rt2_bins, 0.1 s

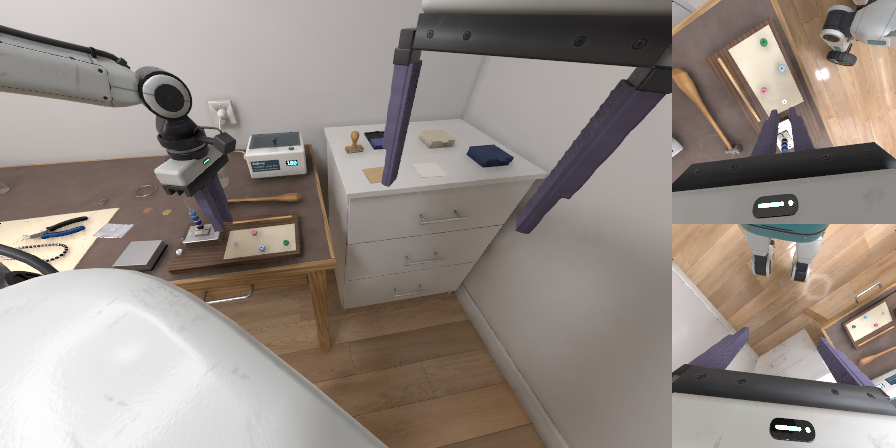R 369 51 309, 0 0 -100, 0 100 0, 128. L 305 466 101, -1 0 -100, -91 -42 0, 21. Camera 139 46 449, 60 40 -69, 55 -83 0

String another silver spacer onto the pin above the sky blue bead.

0 128 128 128 128 128 128 0 128 127 120 128 128 127 213
